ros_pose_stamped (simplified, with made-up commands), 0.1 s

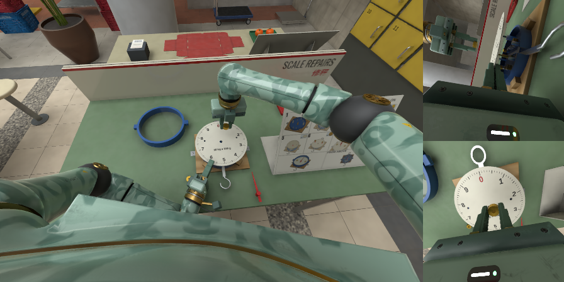R 483 16 157, 1 0 -100, 27 -96 0, 22. L 349 53 79, 97 -25 3, 2 -2 -100, 2. Base. Head 9 58. Camera 111 11 633, 52 9 -85, 16 -99 0
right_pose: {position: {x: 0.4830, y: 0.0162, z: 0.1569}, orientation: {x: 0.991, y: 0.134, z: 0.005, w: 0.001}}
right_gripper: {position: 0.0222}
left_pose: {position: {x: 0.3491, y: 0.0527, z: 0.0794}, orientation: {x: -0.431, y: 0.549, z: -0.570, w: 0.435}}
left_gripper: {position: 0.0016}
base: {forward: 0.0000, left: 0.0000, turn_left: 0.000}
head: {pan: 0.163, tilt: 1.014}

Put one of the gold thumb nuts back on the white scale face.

right_pose: {position: {x: 0.4829, y: 0.0162, z: 0.1570}, orientation: {x: 0.991, y: 0.134, z: 0.005, w: 0.001}}
right_gripper: {position: 0.0000}
left_pose: {position: {x: 0.3491, y: 0.0527, z: 0.0745}, orientation: {x: -0.430, y: 0.548, z: -0.570, w: 0.436}}
left_gripper: {position: 0.0000}
base: {forward: 0.0001, left: 0.0002, turn_left: 0.000}
head: {pan: 0.164, tilt: 1.013}
